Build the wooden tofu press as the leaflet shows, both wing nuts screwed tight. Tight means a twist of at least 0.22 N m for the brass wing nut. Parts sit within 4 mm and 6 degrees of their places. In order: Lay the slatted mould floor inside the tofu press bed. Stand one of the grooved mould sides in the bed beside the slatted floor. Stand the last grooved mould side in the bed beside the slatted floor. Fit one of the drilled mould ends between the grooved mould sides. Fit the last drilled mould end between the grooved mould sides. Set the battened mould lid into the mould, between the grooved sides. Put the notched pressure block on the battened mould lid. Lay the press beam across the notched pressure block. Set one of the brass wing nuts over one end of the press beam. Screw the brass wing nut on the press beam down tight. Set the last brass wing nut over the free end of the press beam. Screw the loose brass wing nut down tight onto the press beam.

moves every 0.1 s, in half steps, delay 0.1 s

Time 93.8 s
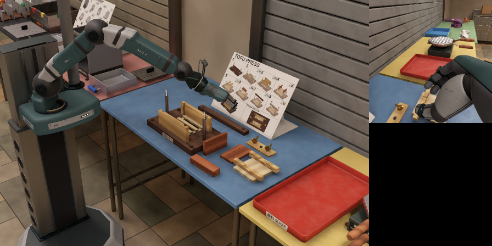C531 R540719662553574542562500422031t515524624i521570625m504570625e410649677

B464500500
B474500500
B483500500
hold
hold
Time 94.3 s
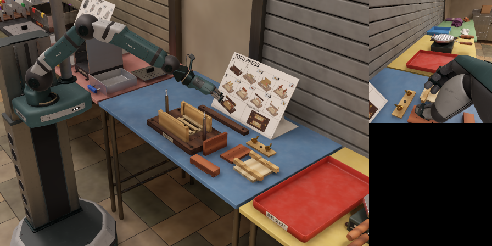C531 R531719673553574542562499422031t515524624i521570625m504570625e403649686

hold
hold
R499498502501500498500
hold
hold
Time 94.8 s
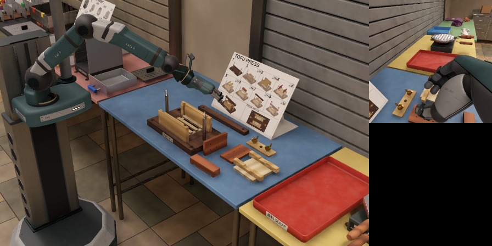C531 R531719673553574542562500422031t515524624i521570625m504570625e403649686

hold
R500502500500500500500
R500520500
R500544500
R500568500
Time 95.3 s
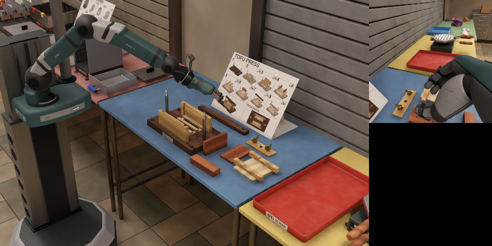C531 R531721673553573542562500421031t515524624i521570625m504570625e404650686

R500586500
R500592500
R500596500
R500594500
R498590499
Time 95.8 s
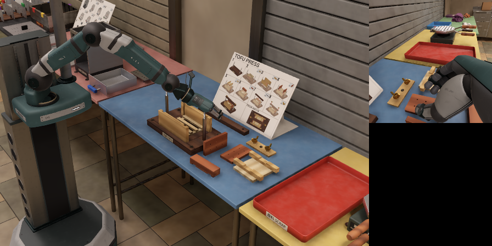C531 R531741673553574542562500421031t515524624i521570625m504570625e410657685

R498576499
R500558497
R501530498
R498512499
hold
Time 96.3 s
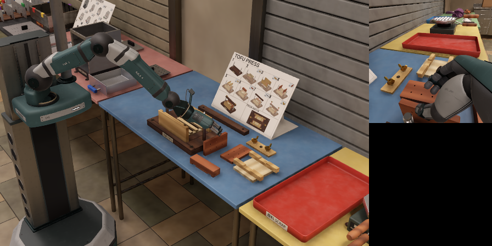C531 R531759673553573542562500421031t515524624i521570625m504570625e416667684

hold
R500532500
R500564500
R500570500
R501548498
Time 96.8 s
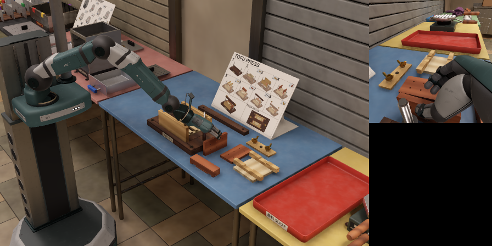C531 R531767673553574542562500421031t515524624i521570625m504570625e419673683

R498524499
hold
hold
Rt500505500i500495500m500495500
hold
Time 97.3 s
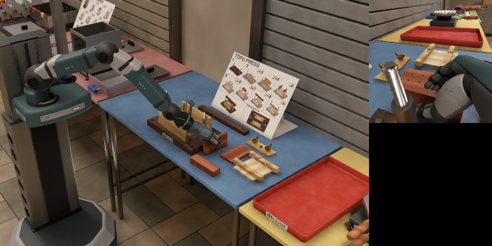C531 R531772673553573542562500421031t515524624i521570625m504570625e420675683

Ri500495500m500495500
Rt500504500i500495500m500495500
Rt500504500i500495500m500495500
Ri500495500m500495500
Rt500504500i500495500m500495500
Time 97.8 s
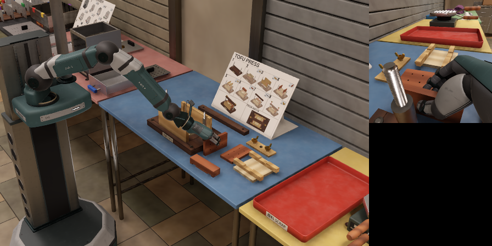C531 R531772673554573542562500421016t516531624i521562625m504562625e420675683

Rt499504500i500495500m500495500
Rt499504500i500495500m500495500
Rt499500500i500498500m500499500
Rt501505498i500497499m500499499
Rt501511496i500494497m500498498
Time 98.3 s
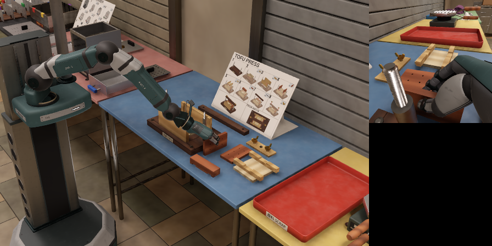C531 R531772673554573542562500421010t515533625i521557626m504557626e420675683

Rt501514496i499492497m500496498
Rt501513496
Ri499492497
Rm501495498
hold
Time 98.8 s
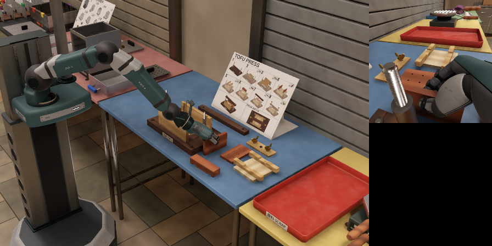C531 R531772673554573542562500421007t515535624i521557625m504557625e420675683

R500496500
R500480500
R500458500
R497434500
R497416500
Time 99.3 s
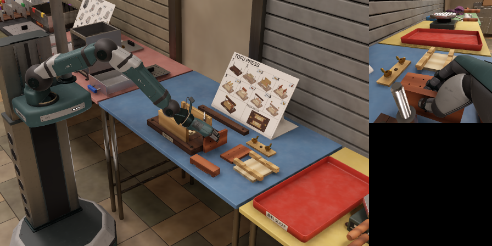C531 R531764673554573542562500421007t515535624i521557625m504557625e418670684

R493404502
R489402505
R486400509
R482398511
R481398513500498500500
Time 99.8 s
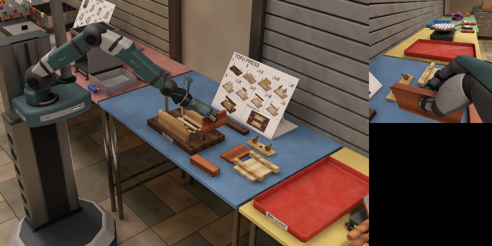C531 R529742674554573542562500422007t515535624i521557625m504557625e410657685

R480402510
R483416510
R487438508
R494464505
hold
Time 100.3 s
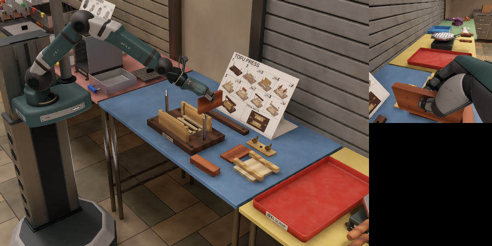C531 R524720677553573542563500422007t515535624i521557625m504557625e399644688

hold
hold
B499500500
B491500500
B476500500
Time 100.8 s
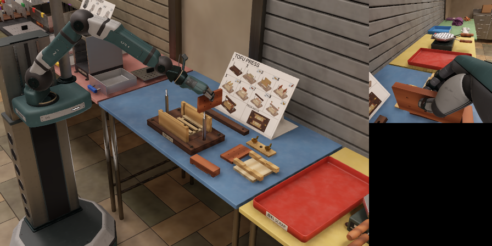C531 R524720677553573543563500422007t515535624i521557625m504557625e398644689

B460500500
B450500500
B446500500
B450500500
B460500500
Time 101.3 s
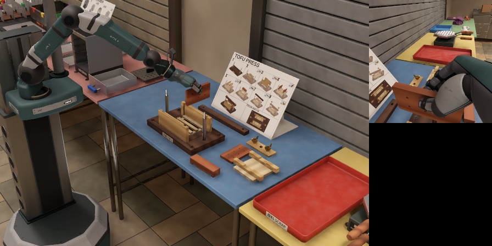C531 R510720694553573542563500422007t515535624i521557625m504557625e386644703

B476500500
hold
hold
hold
hold
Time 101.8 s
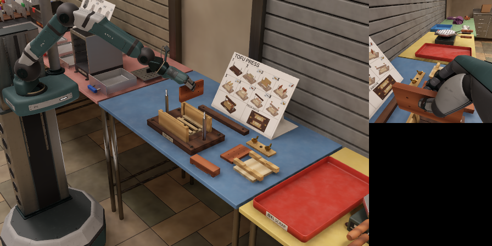C531 R505720700553573543563500422007t515535624i521557625m504557625e379644712

hold
hold
hold
hold
R505528494
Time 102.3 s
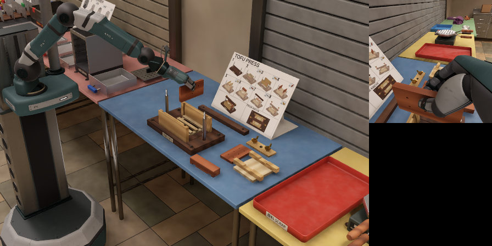C531 R505720701553573542563500422007t515535624i521557625m504557625e379644712

R512556487
R516572482498502499500
R516570482
R513570482
R512566484498500499500
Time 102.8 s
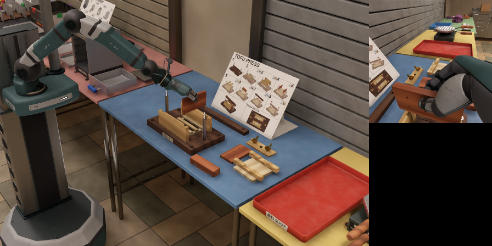C531 R509737697554573541562499421007t515535624i521557625m504557625e387653709

R508542489
R502516497500500500500
R498500499
hold
hold
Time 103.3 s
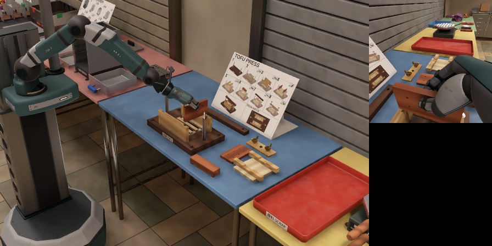C531 R510742696554574541562498421007t515535624i521557625m504557625e390657709

hold
R498500499
R500504497500500497500t502512496
R500508497
R500512497501502498500
R498512499
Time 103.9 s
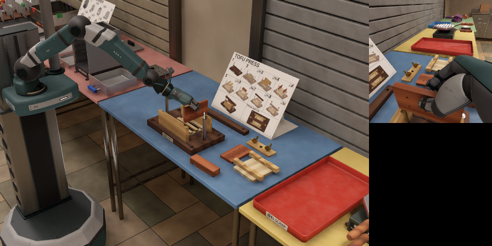C531 R510743695555573540562497421007t516535624i521557625m504557625e391657708

R498512499
R500512500
R500512500
R500512500
R500510500
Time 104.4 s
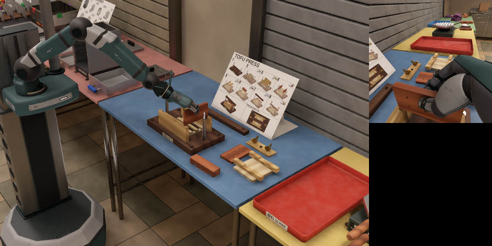C531 R510747695555573541561498421007t516535624i521557625m504557625e392659708

R500510500
R500510500
R498508499
R498504499
hold
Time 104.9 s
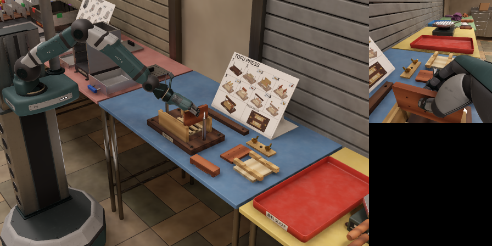C531 R510749695555573541561498421007t516535624i521557625m504557625e393660708

hold
R500502500
R500508500498500499500
R500516500
R500528500498500499500
R502534501
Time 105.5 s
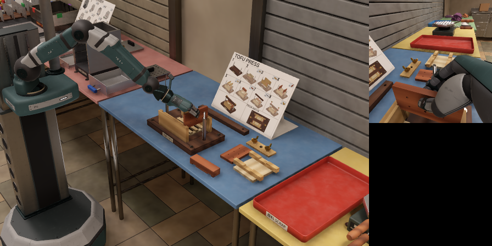C531 R510751695556573540561497421007t516535624i521557625m504557625e393661708

R502536501498500499500
R500534500
R498530499498500499500
R500528500
R500522500
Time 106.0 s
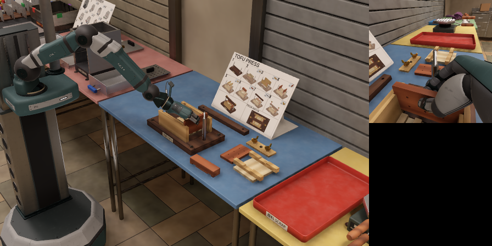C531 R510760695556573540562496421007t516535624i521557625m504557625e396666707

R499518502
R499512502
R499508502
R498506499
hold
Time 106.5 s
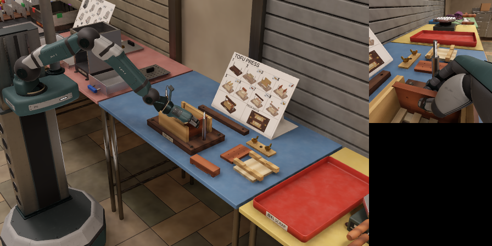C531 R510764695556572540562496422007t516535624i521557625m504557625e398669707

R500502500500500500500
hold
Rt501509498i500494498m500497499
Rt500503499i500498499m500499499
Rt500499500i500501500m500501500
Rt500497500i500503500m500503500
Rt500495500i500505500m500505500
Rt500492500i500509500m500509500
Rt499496500i500507500m500507500
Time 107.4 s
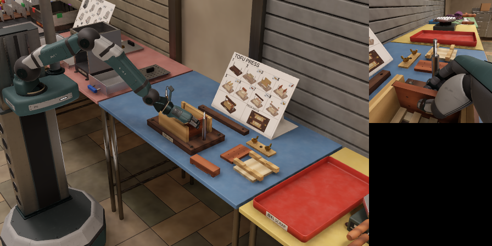C531 R510765695556572540562496422013t516531624i521560625m504560625e398669707

Ri500504500
hold
hold
R498480499
R498458499
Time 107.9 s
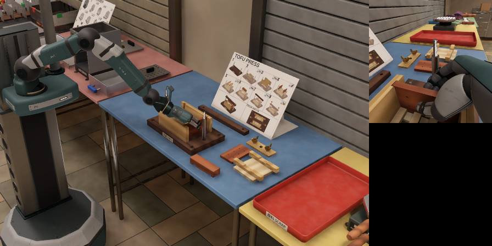C531 R510764695556572540562496422024t515527624i521566625m504567625e398669707

R498434499
R499420502
R498414506
R498414513499496502500t500494500i500506500m500506500
R496418529495492504500t500482500i500518500m500518500
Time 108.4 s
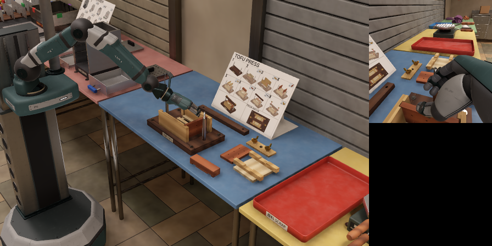C531 R509744696556573540562495422026t515526624i521567625m504568625e391657709

R493426550492486504500t500471500i500529500m500522501
R488440571488480506500t500467499i500534498m500535499
R483454584485476507500t500467494i500533492m500535493
R479468593484474508500t501471489i500529486m500536485
R476476597484472508500t501477487i500519488
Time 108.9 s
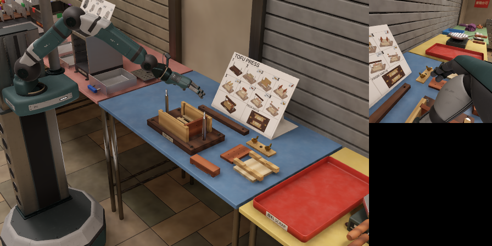C531 R506731712546579541574491433096t515486622i521610622m504610622e384649714

R474478597482472507500t499486490i500513491
R469478596484472505500t499493494
R466478597484472505500
R463478594482472507500
R463478592482470507500
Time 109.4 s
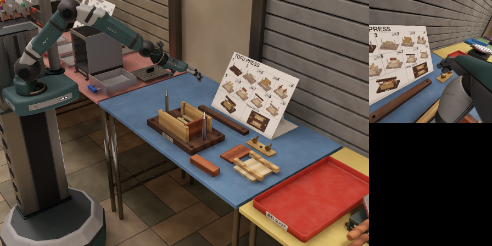C531 R498725736532587538588487455096t515467610i521626610m504627611e378643722

R461480590484470505500
R458478588485470504500
R457478585485472504500
R462482572488476503500
R471488553490482503500
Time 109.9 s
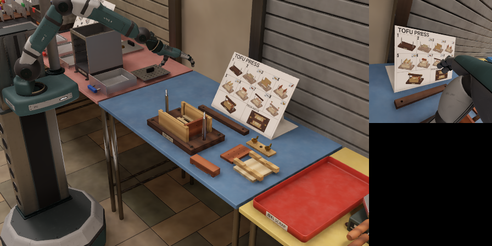C531 R488720757519593530597486481096t515467610i521627610m504627611e372638729

R483494530494488501500
hold
hold
hold
B501500500
B506500500
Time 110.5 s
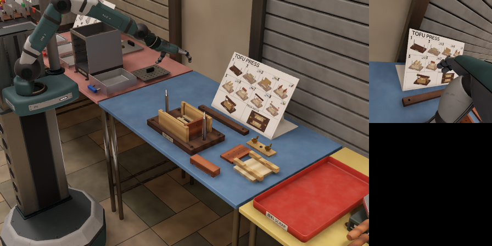C531 R485719762516595528598486488096t515467610i521627610m504627611e369637731

B512500500
B519500500
R501500498 B526500500
B533500500
B539500500
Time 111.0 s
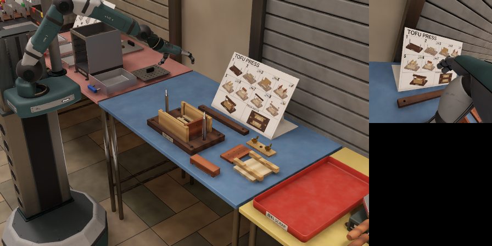C531 R490719756517595528598486488096t515467610i521627610m504627611e376637722

B544500500
B549500500
B554500500
B559500500
B563500500
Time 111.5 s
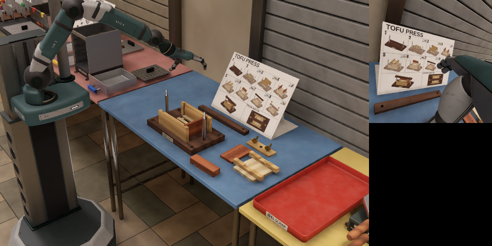C531 R506719736517595528598486488096t515467610i521627610m504627611e392637702

B567500501
B570500501
B573500500
B574500500
B576500500
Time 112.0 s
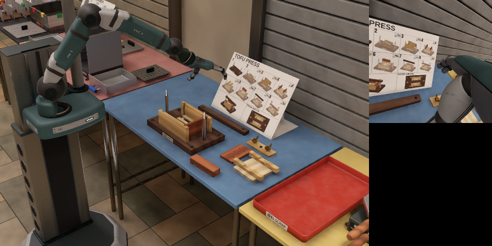C531 R526719711516595528598486488096t515467610i521627610m504627611e410637680

B577500500
B578500500
B577500500
B576500501
B575500500
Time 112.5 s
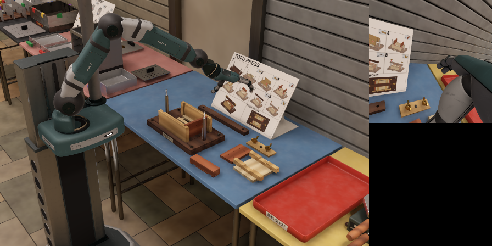C531 R553719677516595528598486488096t515467610i521627610m504627611e440637642

B572500500
B569500500
B566500501
B563500501
B558500500
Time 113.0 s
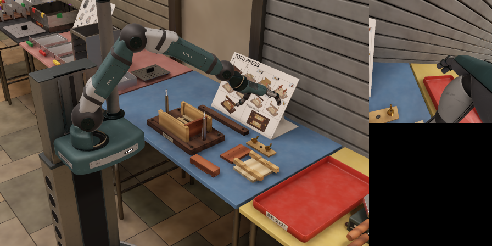C531 R576719649516595528598486488096t515467610i521627610m504627611e462637615

B554500500
B548500500
B543500500
B537500500
B531500500
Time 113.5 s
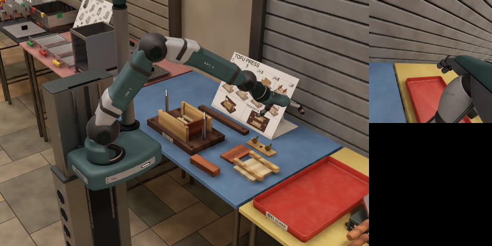C531 R592719629516594528598486488096t515467610i521627610m504627611e477637596

B524500500
B518500500
B511500500
B505500500
hold
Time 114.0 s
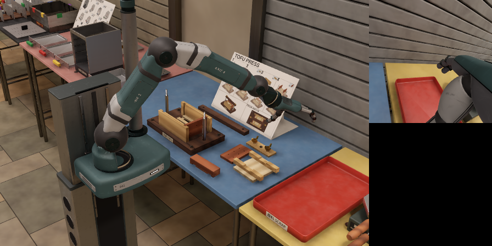C531 R598719621516594528598486488096t515467610i521627610m504627611e483637589

hold
hold
hold
R489514515497494500500
R479528532493488500500
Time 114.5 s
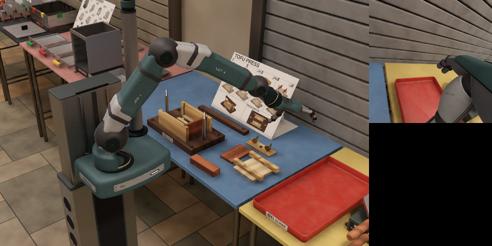C531 R598719621516595528598486489096t515467610i521627610m504627611e483637590

R467546548489482502500
R460556558486476502500
R455562561486474502500
R451564563487474501500
R450564562487474501500
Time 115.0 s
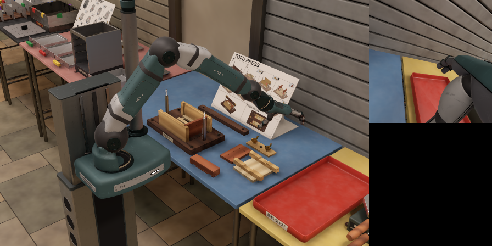C531 R590731633511597521599487507096t515467610i521627610m504627611e484638594

R448564561484472501500
R446564560484472501500
R445562559486472499500
R444564556487472501500
R443564555487472501500
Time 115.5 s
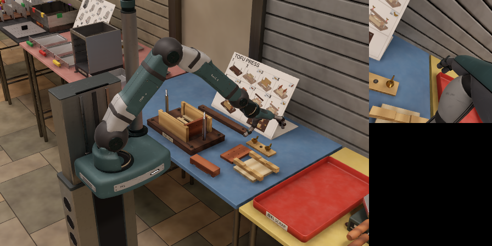C531 R577747647507599511594490532096t515467610i521627610m504627611e485642601

R442566552486472499500
R441564551487472498500
R437566548487472498500
R439564547487472498500
R447554538488476499500
